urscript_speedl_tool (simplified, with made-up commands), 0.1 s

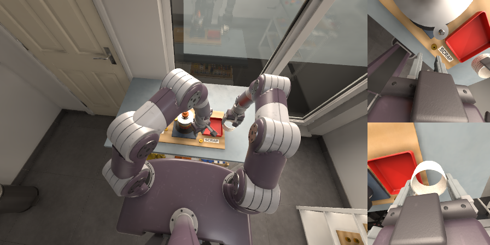R 303 781 440, 0 100 0, 99 0 -13, 84. L 87 730 345, -1 100 0, 86 0 50, 33. Base. Head 7 60. Camera 885, 0 87 49, 100 0 0

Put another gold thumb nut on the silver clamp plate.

right: speedl(in_tool([0.000, 0.000, 0.000, 0.00, 0.00, 0.00]), a=5)
right: rq_move(54)
left: speedl(in_tool([-0.046, 0.061, 0.217, -0.04, -0.01, -1.58]), a=5)
left: rq_move(164)
set_base([0.000, 0.000, 0.00])
set_head([0.00, 0.00])
